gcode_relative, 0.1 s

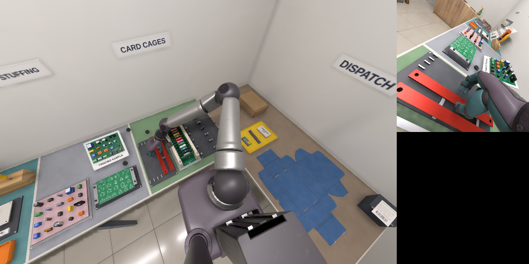R 428 254 50, -1 -1 -100, -15 99 -1, 28, tips 15 26 124, 24 69 125, 6 68 125, -10 40 66, -22 39 59. Base. Camera 9 130 823, 52 -19 -84, -34 -94 0

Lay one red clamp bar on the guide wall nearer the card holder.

G91 G1 X0.0 Y0.0 Z0.0 A0.0 B0.0 C0.0 S29.4
